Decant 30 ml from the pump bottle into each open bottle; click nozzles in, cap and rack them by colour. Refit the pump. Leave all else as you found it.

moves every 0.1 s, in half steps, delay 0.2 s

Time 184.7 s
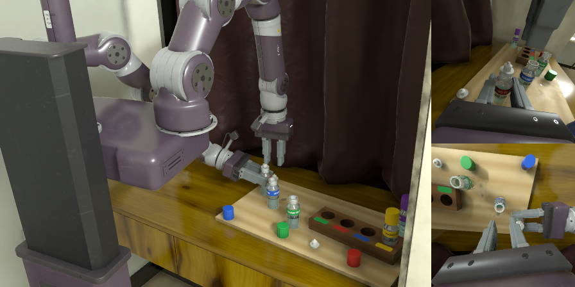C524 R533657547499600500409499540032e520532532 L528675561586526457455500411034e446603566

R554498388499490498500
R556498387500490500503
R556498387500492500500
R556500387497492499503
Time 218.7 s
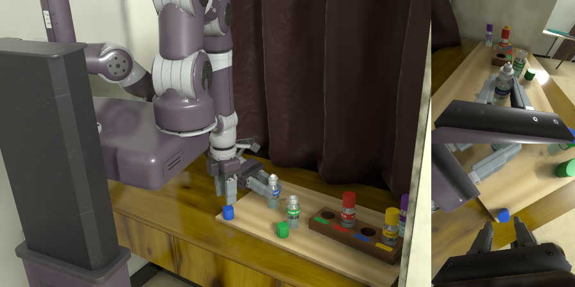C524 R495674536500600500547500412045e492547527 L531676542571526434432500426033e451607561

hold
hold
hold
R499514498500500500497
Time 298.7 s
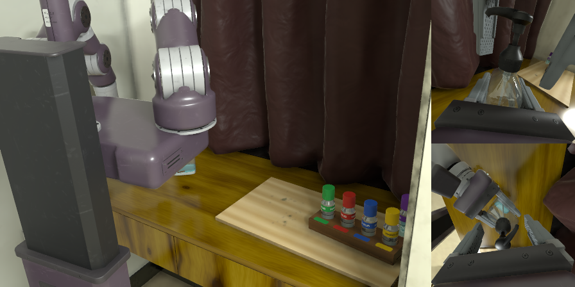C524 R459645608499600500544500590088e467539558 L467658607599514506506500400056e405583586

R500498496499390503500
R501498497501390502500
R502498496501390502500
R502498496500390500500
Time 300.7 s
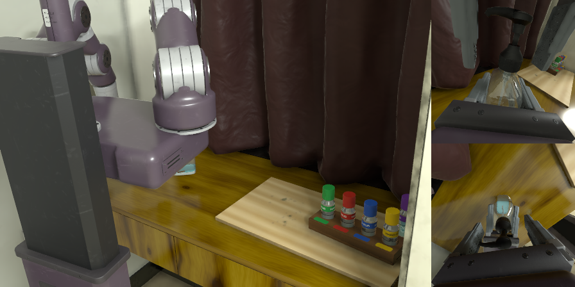C524 R459645608500600500550499413088e467539558 L467658607599514506506500400056e405583586

R501498497501400502500
R501496497501418502500
R501498497500444500500
R501498497500474500500
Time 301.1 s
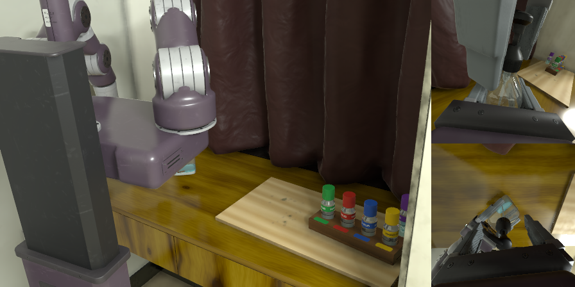C524 R459645608500600500592500461088e467539558 L467658607599514506506500400056e405583586

hold
hold
R502498496500500500460
R501498497500500500460
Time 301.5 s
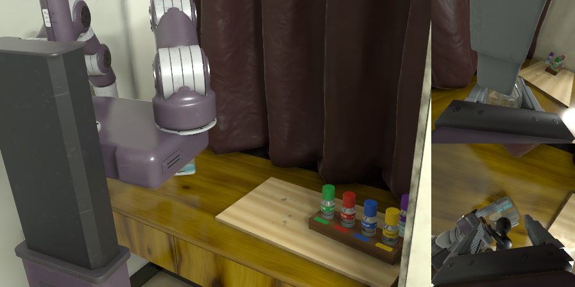C524 R459645608500600500598500479088e467539558 L467658607599514506506500400056e405583586

R501498497500500500460
R501498497500500500467
hold
hold
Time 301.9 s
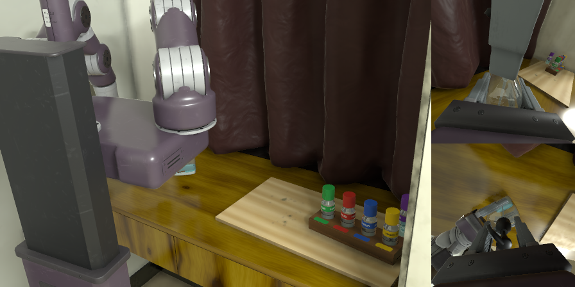C524 R459645608500600500598500479048e467539558 L467658607599514506506500400056e405583586

hold
hold
R501498497500500500493e499492505
R501498497500500500504e499492505
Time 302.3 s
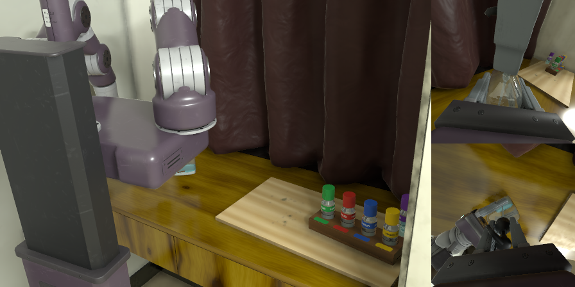C524 R459645608500600500598500479030e467539558 L467658607599514506506500400056e405583586

hold
hold
hold
hold
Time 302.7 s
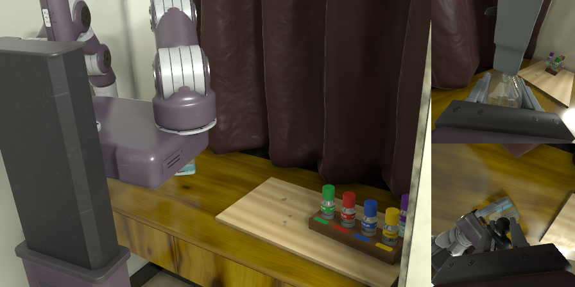C524 R459645608500600500598500479030e467539558 L467658607599514506506500400056e405583586

R501498497502526499500
R501498497502556499500
R501498497502582499500
R501498497502598499500
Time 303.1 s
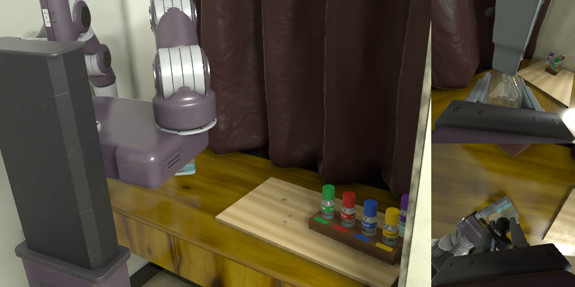C524 R459645608501600500594500467030e467539558 L467658607599514506506500400056e405583586

R501500497502606499500
R501500497502608499500
R501500497502606499500
R501498497501608497500
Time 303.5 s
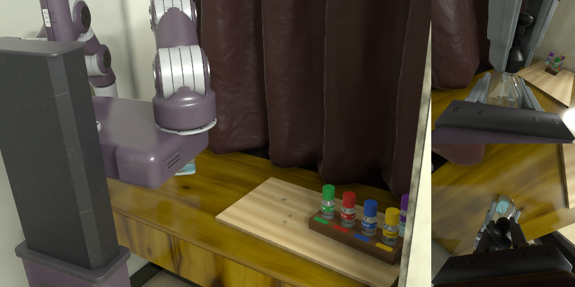C524 R459645608500600500550500413030e467539558 L467658607599513506506500400056e405584586

R501498497499608498500
R501500497501608497500
R501500497501608497500
R501498497501608497500
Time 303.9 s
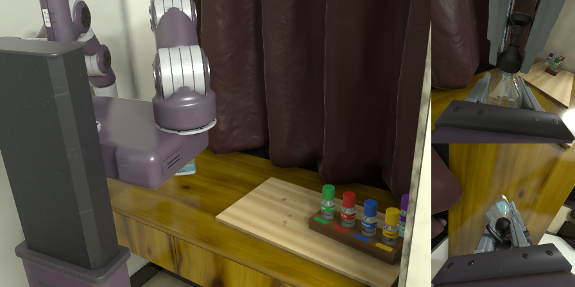C524 R459645608500600499464500407030e467539558 L467658607599513506506499400056e405584586

R501498497502608499500
R501498497502608499500
R501498497499608498500
R501498497499608498500
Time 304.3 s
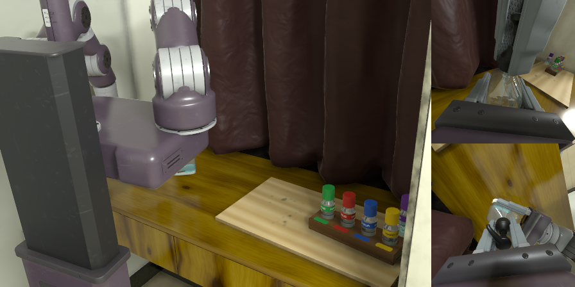C524 R459645607500600500413500450030e467539558 L467658607599513506506500400056e405584586

R502500499499606498500
R502498499501606497500
R501498497501608497500
R501498497499608498500
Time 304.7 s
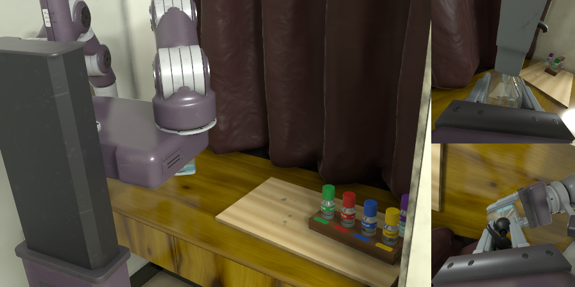C524 R459645608499600500406499535030e467540558 L467658607599513506506499400056e405584586

R501498497499608498500
R501498497499608498500
R501498497499608498500
R501498497499606498500
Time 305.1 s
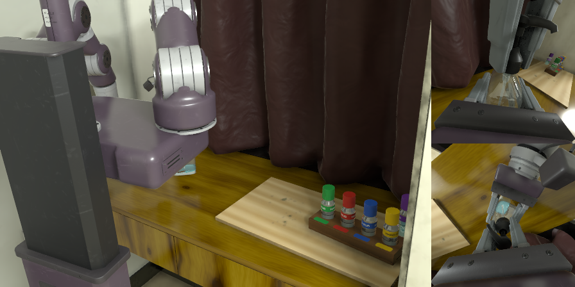C524 R459645608499600500450500587030e467540558 L467658607599514506506499400056e405584586

R501498497499592498500
R501498497500574500500
R501498497500546500500
R502498496
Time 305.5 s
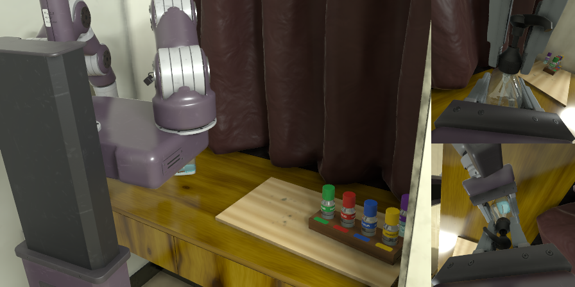C524 R459645608499600501514500599030e467540558 L467658606599513503503498400056e405584586

hold
R502498496495508496500
hold
hold
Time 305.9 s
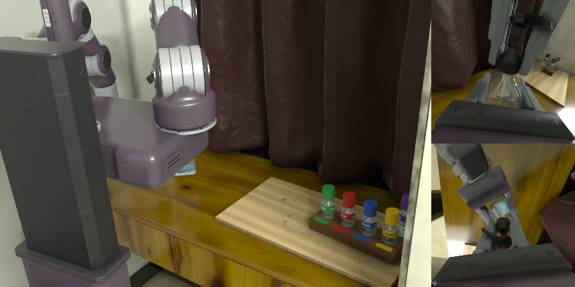C524 R459645608498600502526498596030e467539557 L467658606599513502503497400056e405584587

R503500493496506498540
R503500493496506498540
R501498495495506496540
R501498497496502498518
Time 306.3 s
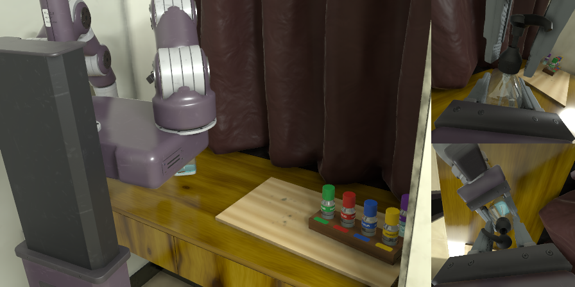C524 R459645608498600502528498596057e467539557 L467658607599514505505499400056e405584586

hold
hold
hold
hold
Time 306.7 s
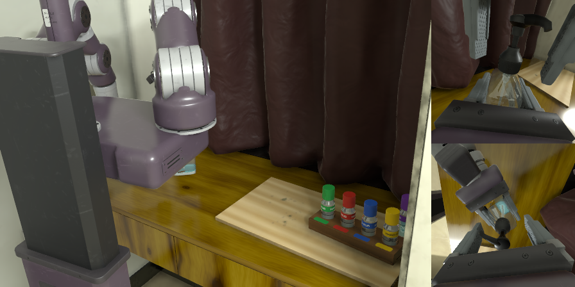C524 R459645608500600500529500596088e467540558 L467658607599514506506500400056e405583586

R501498495500496500500
R500498496500476500500
R501498497500450500500
R501498497501424502500
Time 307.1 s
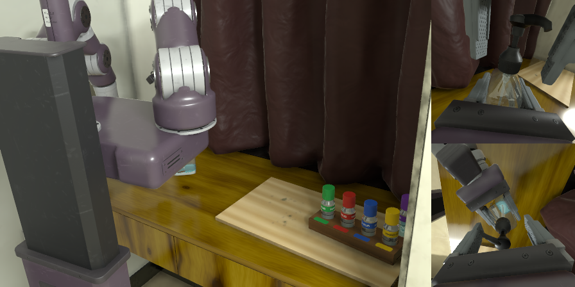C524 R459645608500600500526500597088e467540558 L467658607599514506506500400056e405583586

R501498497501406502500
R501498497500400500500
R501498497500398500500
R501498497498398501500
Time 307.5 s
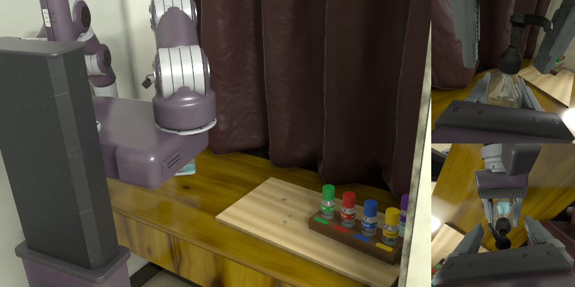C524 R459645608500600500460500592088e467540558 L467658607599514506506500400056e405583586

R501498497498398501500
R501498497501398502500
R502498496501396502500
R502498496500396500500
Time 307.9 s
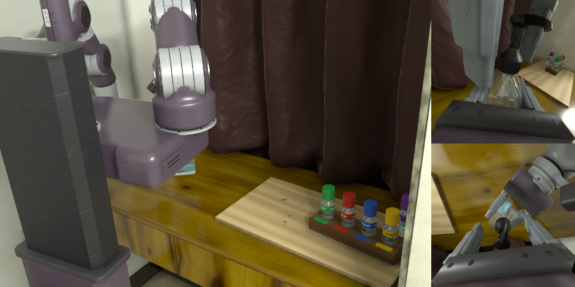C524 R459645608500600499413500549088e467540558 L467658607599514506506500400056e405583586

R501498497500398500500
R501498497498398501500
R502498499500398500500
R502498499501398502500
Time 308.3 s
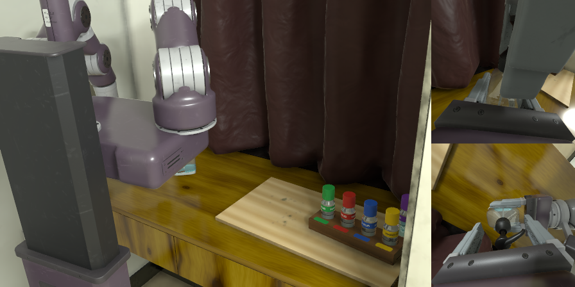C524 R459645607500600499403500476088e467540558 L467658607599514506506500400056e405583586

R501498497501400502500
R501498497500414500500
R501498497500432500493
R499498498501456506500
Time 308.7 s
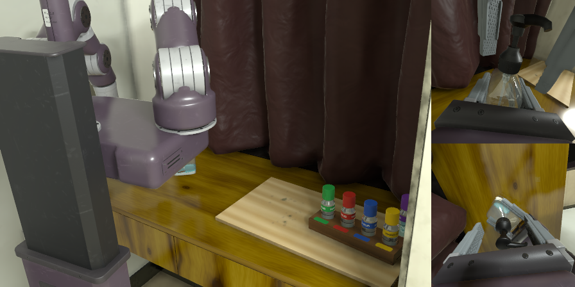C524 R459645608500600500444500417088e467540558 L467658607599514506506500400056e405583586

R498498497503474512489
R495498496504480519500
R495498496505478523488
R495496499507476526500
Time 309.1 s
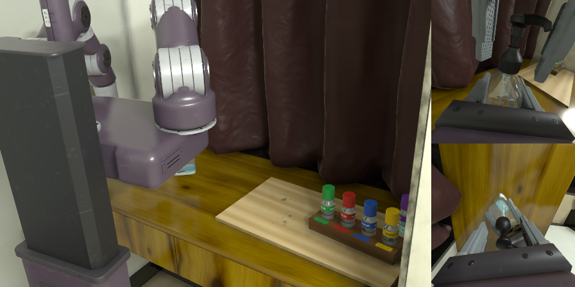C524 R459645608493600501473499404070e469539557 L467658607599514506506500400056e405583586

R495496499507476526494
R495496499505478523500
R496496498503484517500
R499496498503492510500
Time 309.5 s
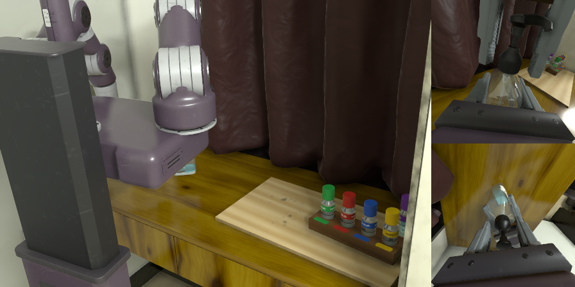C524 R457645608477597502488499401052e473540557 L467658607599514506506500400056e405583586

R501498497
hold
R500498496500500500472
hold
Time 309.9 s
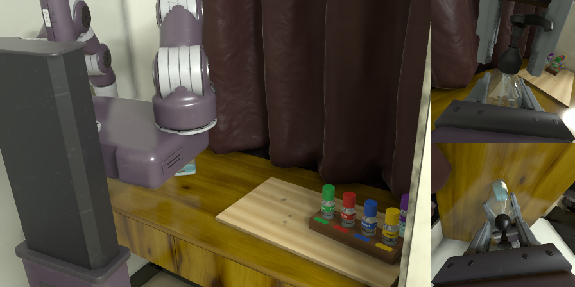C524 R457645608471596502494500400052e476540558 L467658607599514506506500400056e405583586

hold
hold
hold
hold
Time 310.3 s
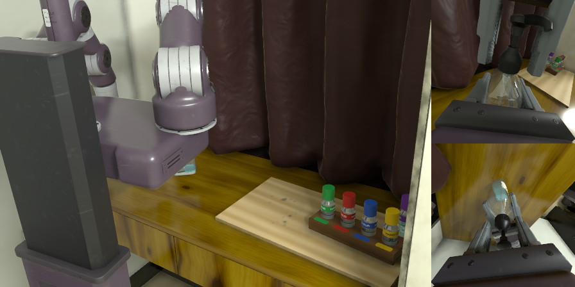C524 R457645608471596502494500400052e475540558 L467658607599514506506500400056e405583586

hold
hold
R501498497500500500494
hold
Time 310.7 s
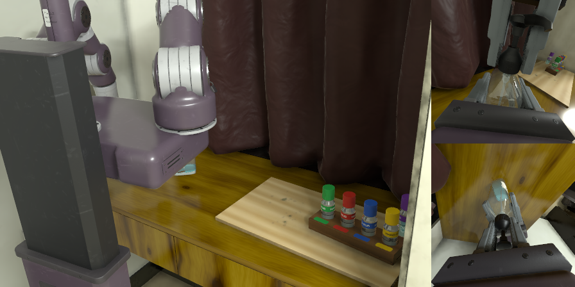C524 R457645608471596502494500400029e475540558 L467658607599514506506500400056e405583586

hold
hold
L501498497502500499526
hold
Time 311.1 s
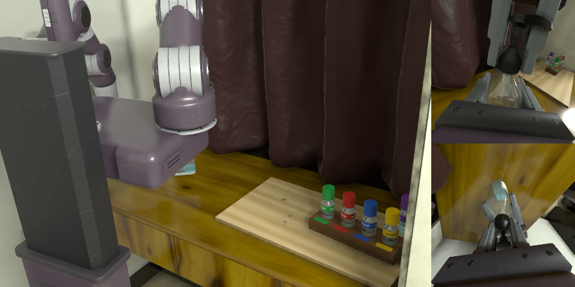C524 R457645608471596502494500400029e475540558 L467658607599514506506500400056e405583586

L501498497500500500500
hold
L493496497
R501498497 L482492497
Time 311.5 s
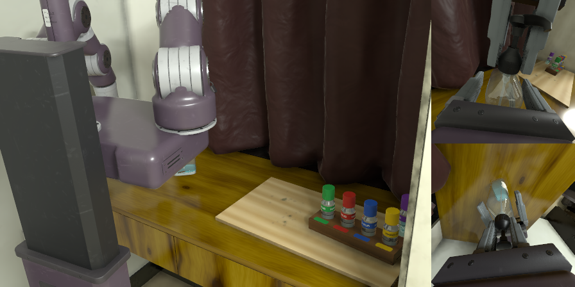C524 R457645608471596502494500400029e475540558 L467658607599514506506500400082e405583586

L465488496
Re501504502 L446482493e459486494
Re500504500 L434476491e450480491
Re500504500 L429468491e446474493
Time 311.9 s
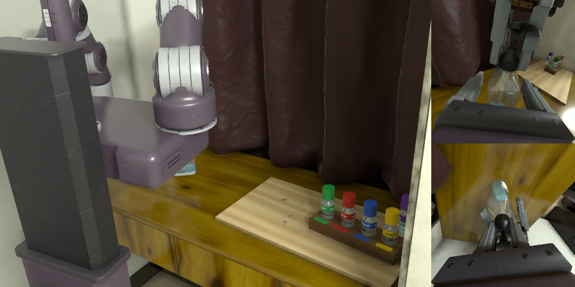C524 R457645608471596502494500400029e475540558 L462656607599514506506500400082e402582586

R507496500500504500500 L440458494
R519498505500512500500 L457444495
R538496512500524500500 L474440495
R557494521500538500500 L486450497
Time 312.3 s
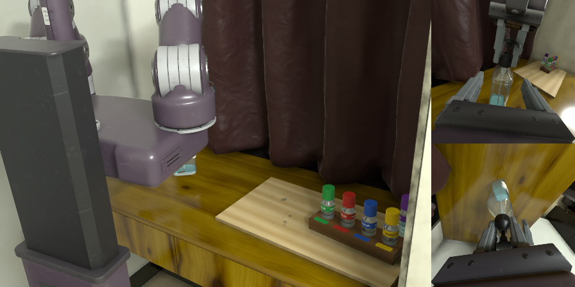C524 R458645608471596502492500400029e476541557 L448649606599514506507500400082e392576584

R574492530502552499500 L495468496
R590492537502562499500
R600492542502568499500
R605492542499572498500 L499498498
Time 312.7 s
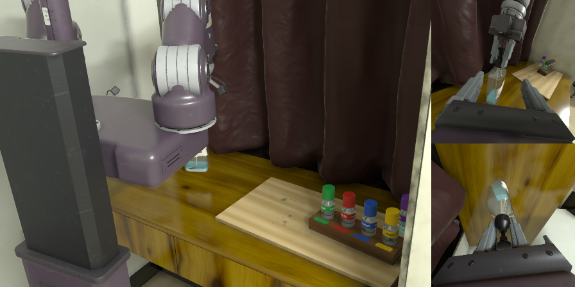C524 R471644614473596511462500408029e482541557 L445640605599514506506500400082e389567583

R604490540499572498500
R601490539502570499500
R591498534502560499500
R572508527501548497500
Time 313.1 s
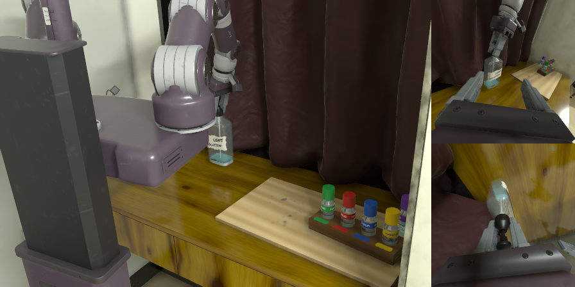C524 R492643623482596522421499439029e491543558 L445640606599514506506500400082e388566583

R547516516501532497500
R523518507502516499500
R505516501
R501514497
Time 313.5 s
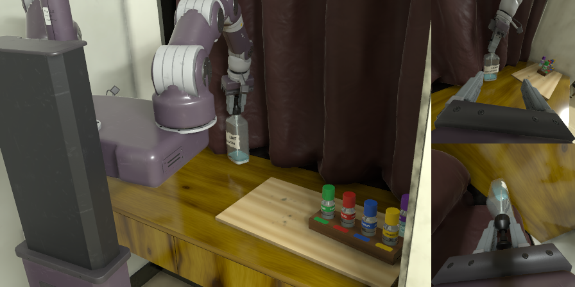C524 R506646629490596527406500466029e497549559 L445640606599514506506500400082e388566583

R499506498
hold
R501504497
hold
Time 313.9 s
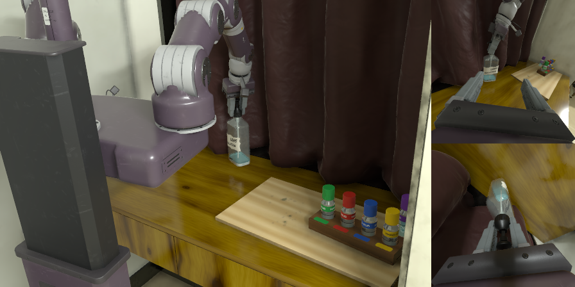C524 R506647629490596527406500466029e498550559 L445640605599514506506500400082e388566583

hold
R499500498
R499498498499500498528
hold
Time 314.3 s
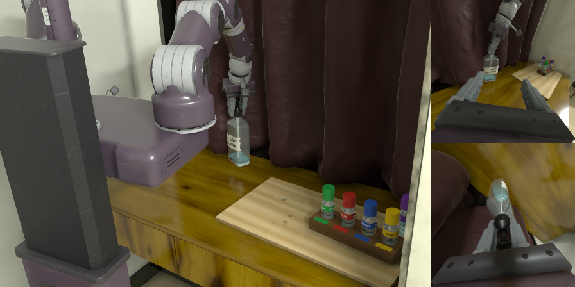C524 R506647629490596527406500466029e498550559 L445640605599514506506500400082e388567583

hold
R500496496
R500494496
R502482492
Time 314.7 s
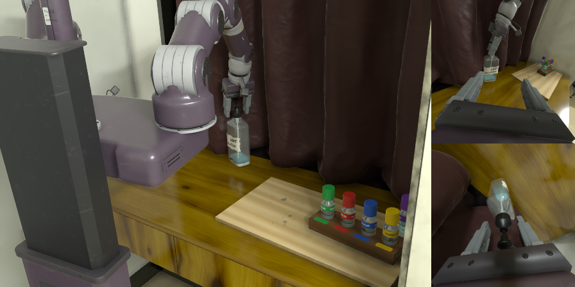C524 R506647629490596527406500467057e497550559 L445640606599514506506500400082e388566583

R504464488
R506438480
R508420472
R505412457
